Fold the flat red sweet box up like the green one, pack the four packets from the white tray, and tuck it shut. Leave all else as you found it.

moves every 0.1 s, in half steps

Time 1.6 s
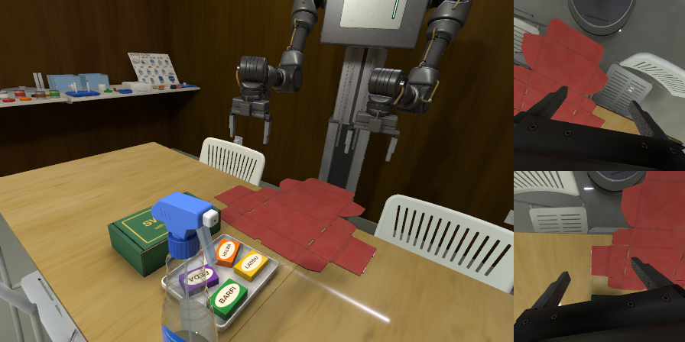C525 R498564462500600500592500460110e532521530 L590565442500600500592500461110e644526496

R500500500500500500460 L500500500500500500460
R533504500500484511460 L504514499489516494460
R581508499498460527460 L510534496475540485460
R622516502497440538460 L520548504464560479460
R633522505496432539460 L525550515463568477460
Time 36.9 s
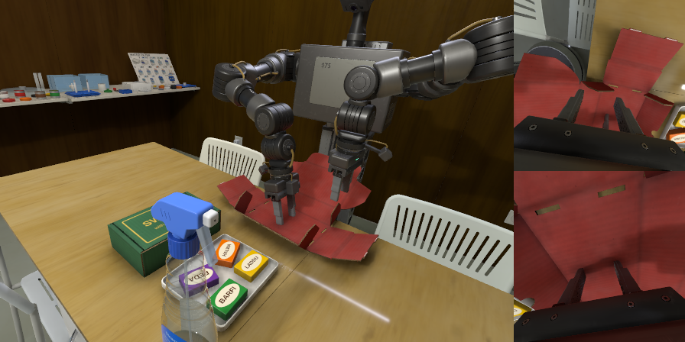C525 R530608414520596483565500576052e479521470 L563583411502600503435503424063e612488386

L499502499500500500540
L499502499500500500540
hold
hold
hold
hold
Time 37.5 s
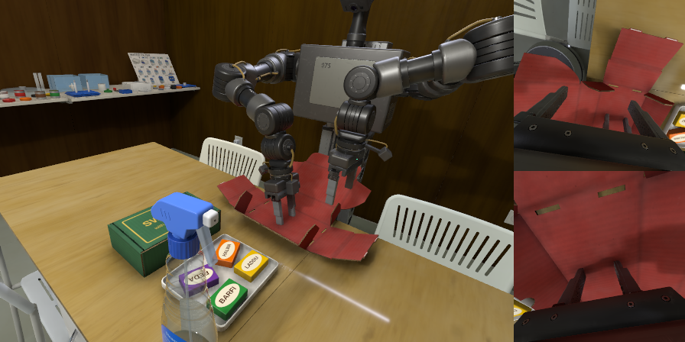C525 R530608414520596483565500576052e479521470 L563583411502600502435503424110e611488386

L495514491
L488536481497500503500
L487552480496500504500
L495554491
L500546497499500501500
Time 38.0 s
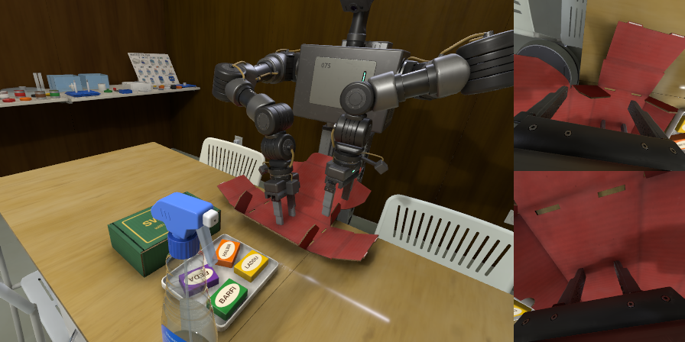C525 R530608414520596483565500576052e479521470 L562592409500600500435500424110e610494385

L497536494
L489524485499500501500
L482510481496500504500
L478492474490500509500
L470476465484500515500e503476503
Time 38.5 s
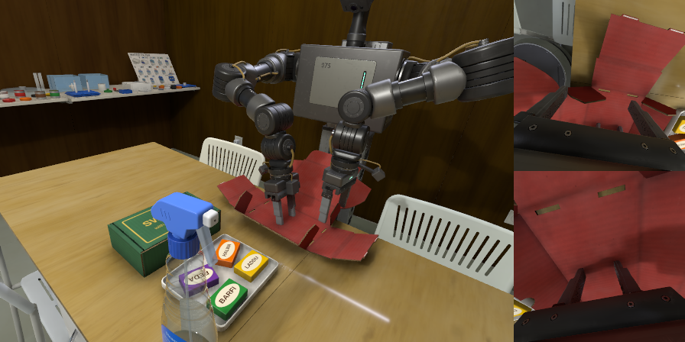C525 R530608414520596482565500576052e479521470 L559594405496600496435494424110e609498385

L464472455481500518500
L458480449480500516500
L460492450485500514500
L462502456
L462510456499500501500
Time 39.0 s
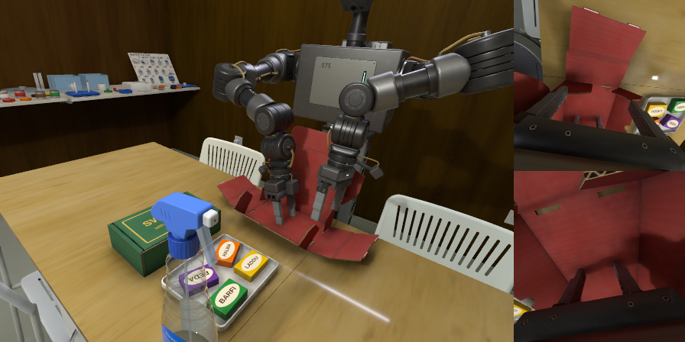C525 R530608414520596483565500576052e479521470 L551590396487598485436480426110e609494385

L455516449503498497500
L460522450509498492500
L470526465516500485500
L489520485518500484500
L507508507515500489500
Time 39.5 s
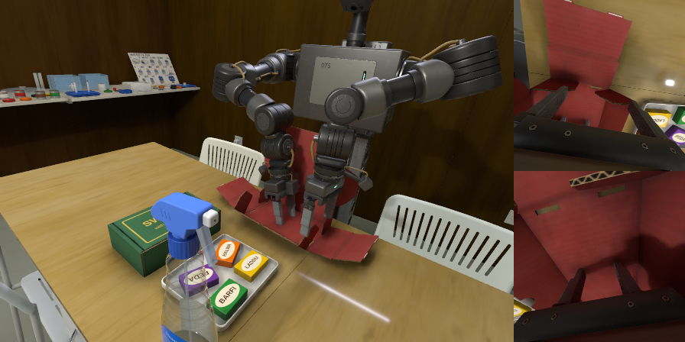C525 R530608414520596483565500576052e479521470 L544594389498600497435496424110e601498388

L522496524510500493500e503492500
L530498529507500493500e507488499
L525504524507500493500
L514508512
L506510503
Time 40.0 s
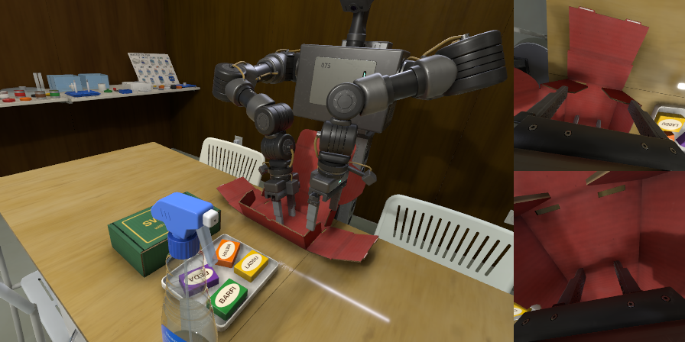C525 R530608414520596482565500576052e479521470 L549592394501600502435503424110e602496388

hold
hold
L503514500499500501460
L504518502497500503460
L503522503494500505460
L503528503490500507500
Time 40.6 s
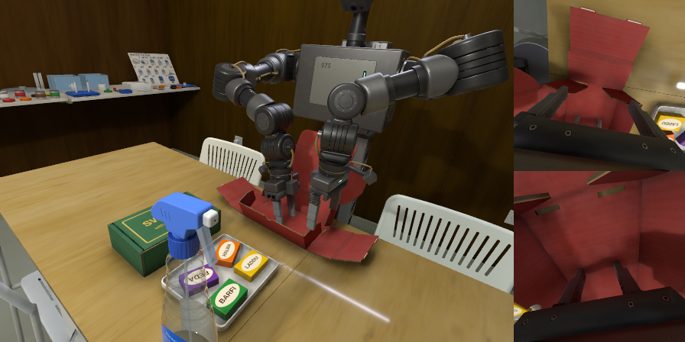C525 R530608414520596482565500576052e479521470 L549592394501600502435502424109e603496387

L501532501487500509500
L500536500485498514500
L499536499482498516460
L499532499482498516460
L497526500485500514472
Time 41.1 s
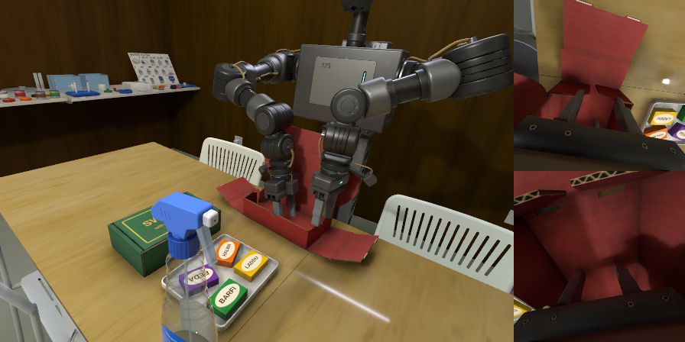C525 R530608414520596482565500576052e479521470 L549594394492599491435488425047e605497386

L499518499490500509500
hold
hold
hold
R494474508
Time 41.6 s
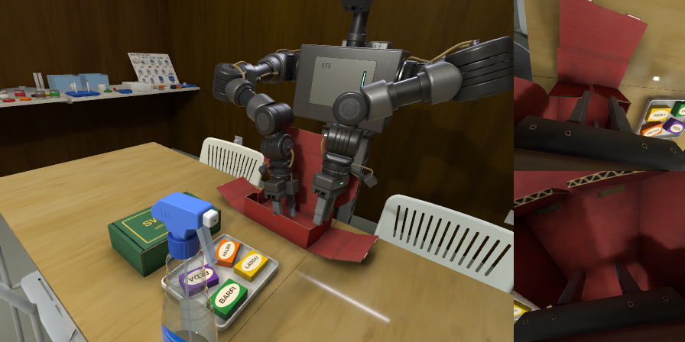C525 R530608414520596482565500576052e479521470 L548595395488598486436481426034e606498386

R484424515501498501500
R471380519500492500500 L500514497
R459380532500480500500e448410535
R437420553497456500500e434430555
R418464570497432500500e425454569
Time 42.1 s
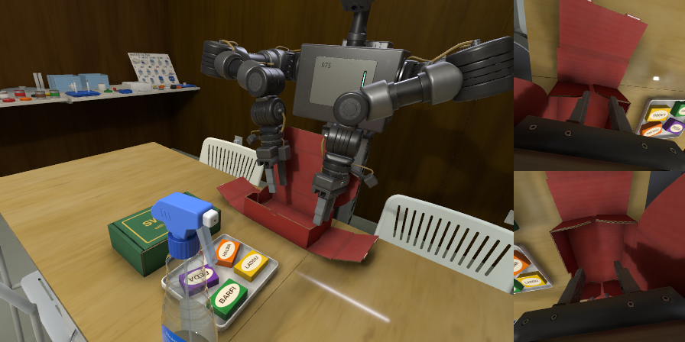C525 R522586421521597485554501584052e469505477 L548595394488598486436481426034e606498386

R405496583497416500500
R403504584499412499500
R403506584497412500500
R403506584497414500500
R402506585497414500500e465470557
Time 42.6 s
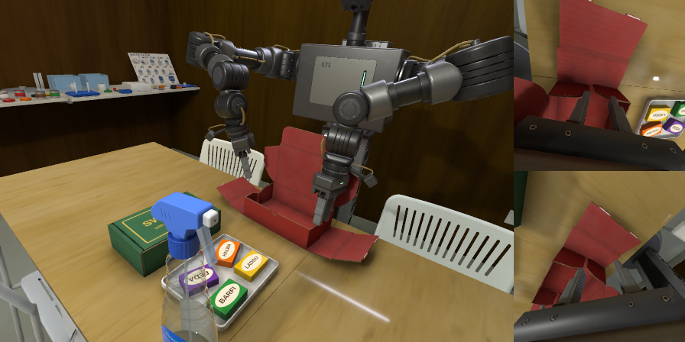C525 R496586444527596501479505598052e454500495 L548595394488598486436481426034e606498386

R402506585497412500500e474468549
R402512582497412500500e478470544
R409526576497418500500e483484535
R440568547497444500500e493522510
R472600517500472500500
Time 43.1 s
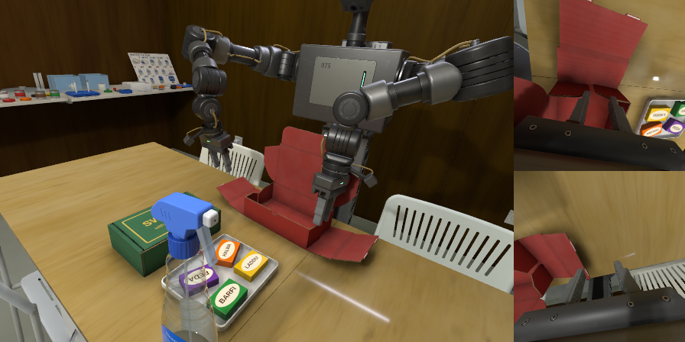C525 R477595461523596514427508568052e449496504 L548595394488598485436481426034e607498386

R502586496
R513536485500498500500
R519494480490502493500
R525472477485504484500
R543446461480504478500
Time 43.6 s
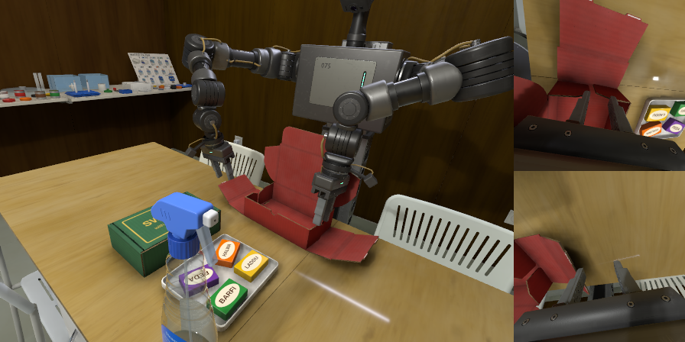C525 R480599458529595509427516566052e448502504 L548595394488598485436481426034e606498386

R562426443481504477500
R579426430482504478500
R585442424485504484500
R582468427491502490500e524496456
R575486431e536496439
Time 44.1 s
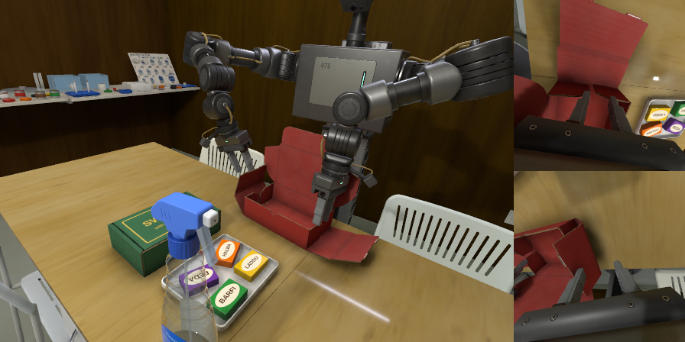C525 R497585444541591497431533565052e450500501 L548595394488598486436481426034e606498386

R569504436506500503500
R563516439511498512500
R556530446515498516500
R546540455515498519500
R528546471518496522500
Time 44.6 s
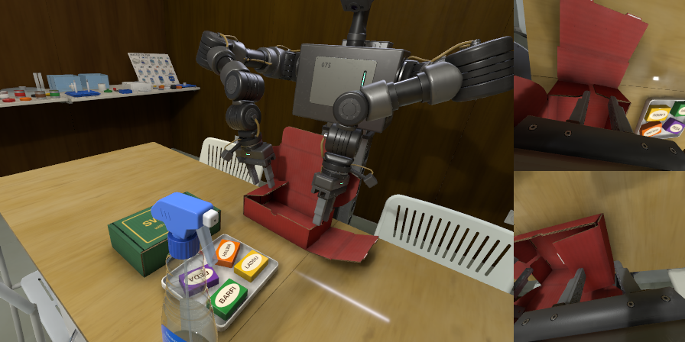C525 R513590430531595506428520566052e466500481 L548595394488598486436481426034e606498386

R509546489520496522500
R496540498519496521500
R490538504516498518500
R490546504509498513500
R493554504
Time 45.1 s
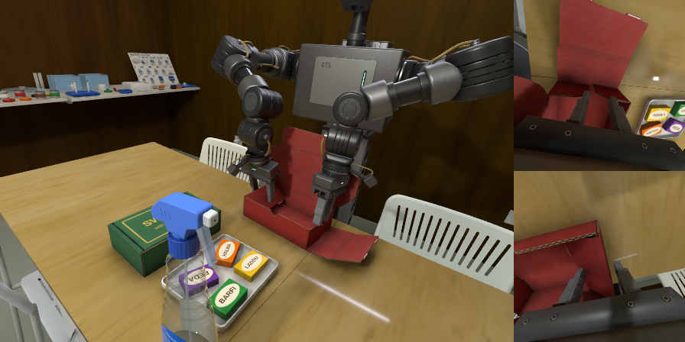C525 R512600430517597519425501566052e481503469 L548595394488598486436481426034e606498386

R490548507
R484534512
R485516511
R491508505
hold
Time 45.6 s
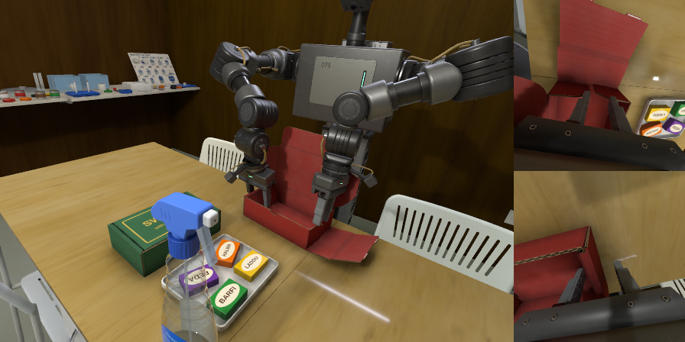C525 R510606432517597519424501566052e479507470 L548595394488598486436481426034e606498386

R499502499
hold
R499502499503500500460
R499502499503500500460
R499502499500500500460
R499502499500500500500
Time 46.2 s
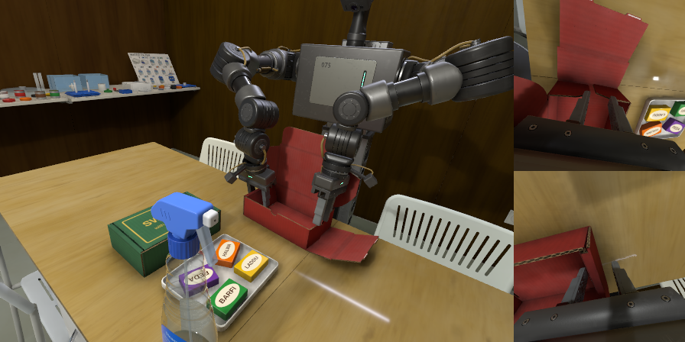C525 R510606432517597519424500565037e480508469 L548595394488598486436481426034e606498386

R496502501501500501471 L501514499
hold
hold
hold
hold
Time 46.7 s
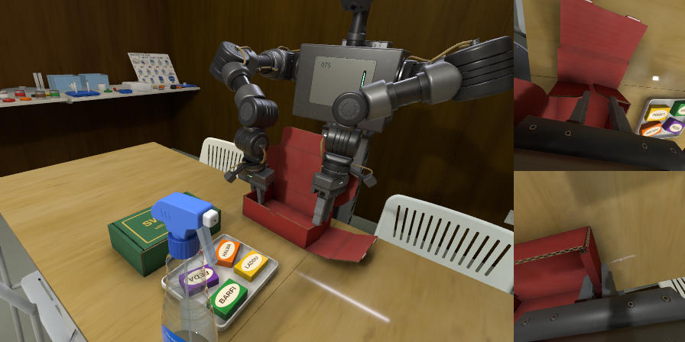C525 R509605432516597519424499565009e479507470 L548595394488598485436481426034e606498386

R503504494499500499497
hold
hold
R503504494500500500509
hold
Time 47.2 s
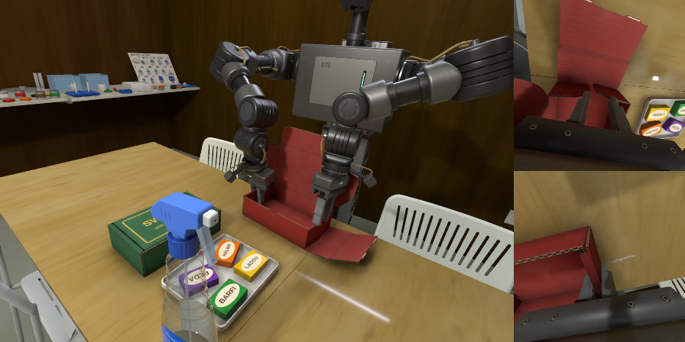C525 R509605432516597519424500565008e479507469 L548595394488598485436481426034e606498386

hold
R502504496
R499498499
R497470500
R497440500
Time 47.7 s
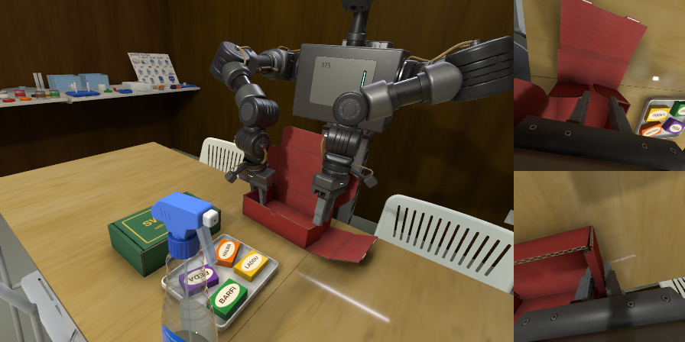C525 R510604432516597519424500565018e479506470 L548595394488598485436481426034e607498386

R496420498
R496424501
R488450508
R482482513
R484508512
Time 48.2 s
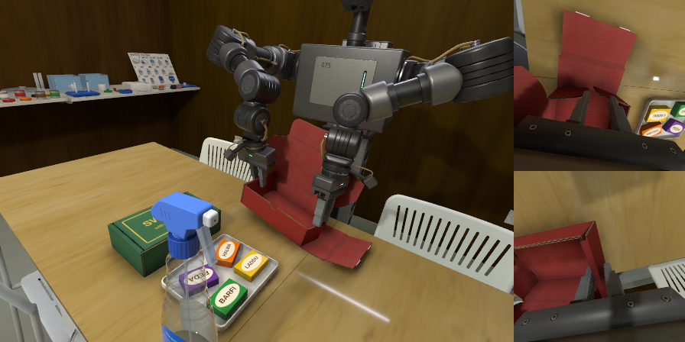C525 R508590433517597519424500565018e476496473 L548596394488598486436481426034e606498386

R490520507
R493528504e504512496
R497528503
R500526500
R500520500 L506504497500502500500
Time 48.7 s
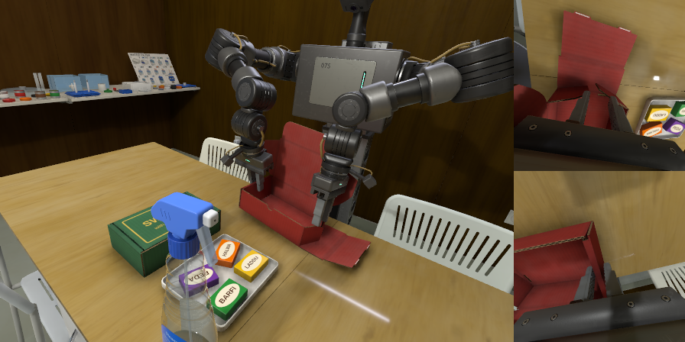C525 R507595434517597519424500566018e476499473 L548595394488598486436481426034e606498386

R499514499 L516476491501514499500
R499506499 L526448481506532497500
R501494499 L539450469510554496500
R503486500 L551474464514572495500e571474486
R501488501 L558496457516582494500e563486488
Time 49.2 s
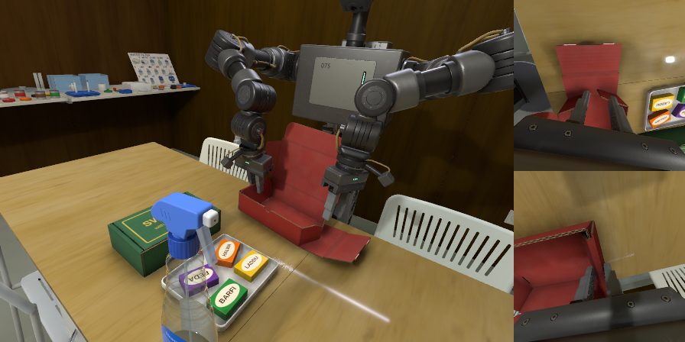C525 R507596434516597519424500565018e476499473 L553588390487599494419486443034e618492383

R500494500 L558500454516584494500e546488493
L558500454514584495500e533488497
L561498454514584495500e518490499
L564498454514584495500e507500499
L563498453516584494500e497514497
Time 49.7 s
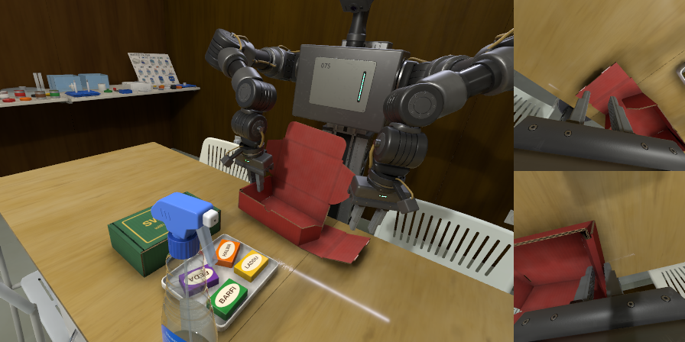C525 R507594434516597519424500565018e476499473 L570588378496599516401494515034e625490383

L563506453516584494500e479514501
L557518456514580495500e469520502
L539558472510558496500e466548499
L517594489506532497500e469574496
L504582499e480564496
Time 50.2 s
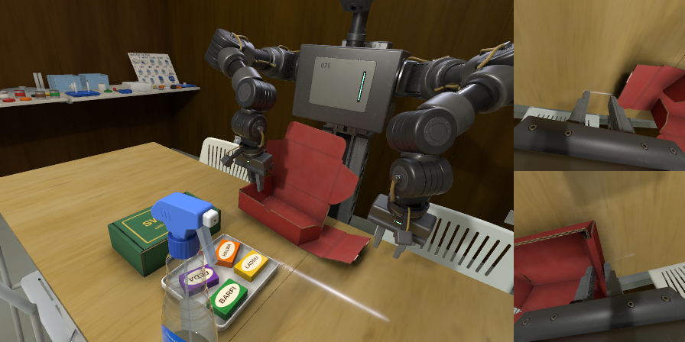C525 R507595434516597519424500565018e476499473 L581597370511596524423493563034e619499382

hold
hold
L501498501
hold
hold
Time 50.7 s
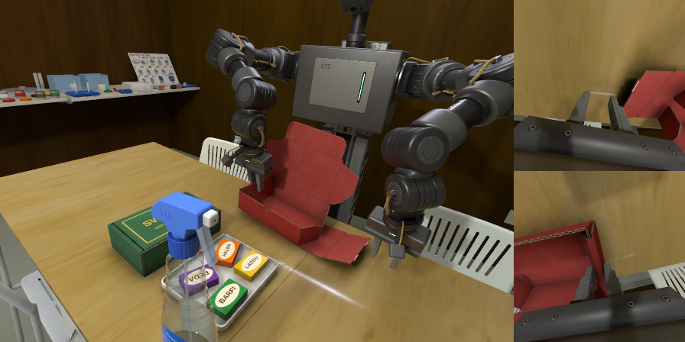C525 R507594434516597519424500565018e476499473 L581602370511596524424493564034e618503382

L500502500500502500500
R501500499
hold
hold
hold
R499510501
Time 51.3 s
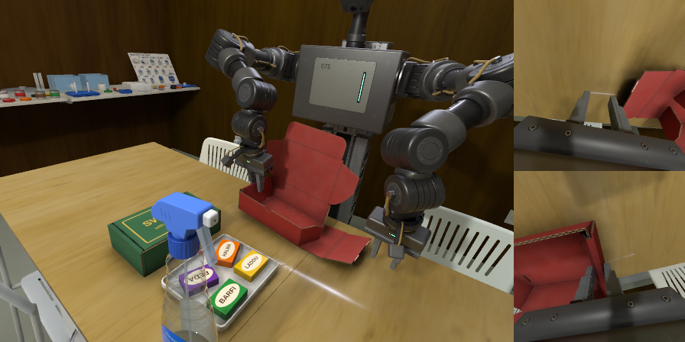C525 R507595434516597519424500565018e476499473 L581602369512596524424493565034e618503382

R499518501
R497522503
R497518503
R498512504
R500506503
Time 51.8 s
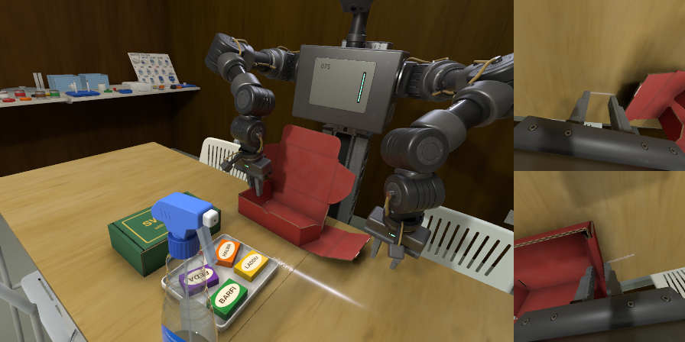C525 R507598434517597519424500565018e476502473 L581602370512596524424493565034e618503382

hold
hold
R506510495501500499520 L488480508494464497518
R510516491 L477462516487430495500
R512524489500502500500 L467458523483410494500
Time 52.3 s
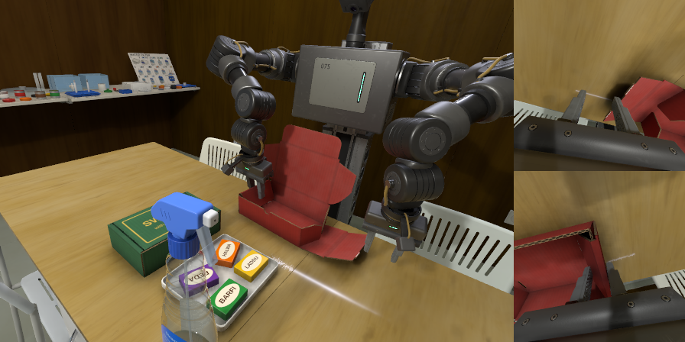C525 R508601433517597520424500565034e477503472 L578598371507597521409498540052e622502381

R507528493 L462470527482408495500
R501528499 L452488536485408495500
R499524501 L445504543485408495500e490516501
R497514500 L440516550483408494500
L439518551482408495500e459514505
